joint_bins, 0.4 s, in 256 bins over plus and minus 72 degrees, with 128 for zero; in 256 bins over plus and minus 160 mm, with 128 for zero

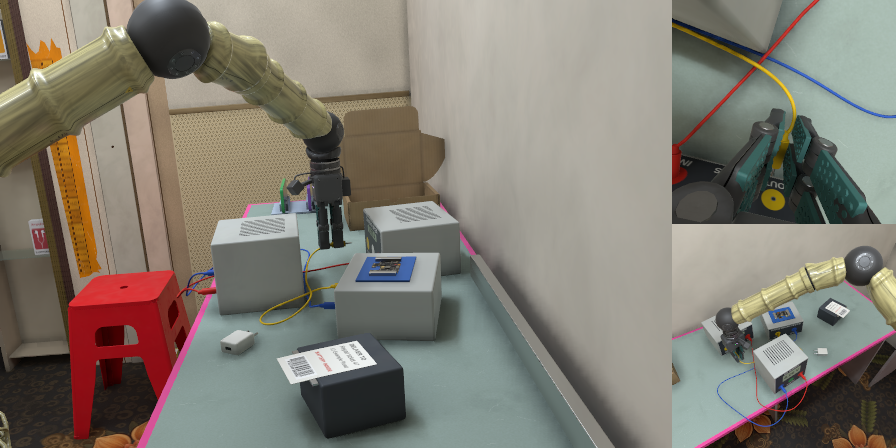R joints 120 15 42 80 -50 -62 59, 867 -65 823, -1 0 -100, 29 96 -1, 11. Torso joints 484. Base. Camera 317 -1342 1244, 39 88 -27, 90 -42 -8

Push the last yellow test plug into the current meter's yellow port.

127 127 128 127 128 128 127 0 128 128 128 128
